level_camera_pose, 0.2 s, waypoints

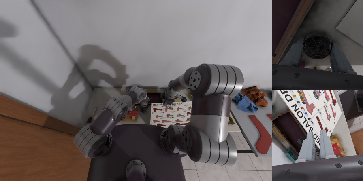R 219 639 312, 0 100 1, -28 1 -96, 15. L 75 945 394, 0 100 1, 41 1 -91, 57. Base. Head 0 56. Camera 1731, 0 83 56, 100 0 0
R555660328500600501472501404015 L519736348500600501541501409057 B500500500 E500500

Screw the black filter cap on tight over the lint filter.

L519728349499600501541501409052
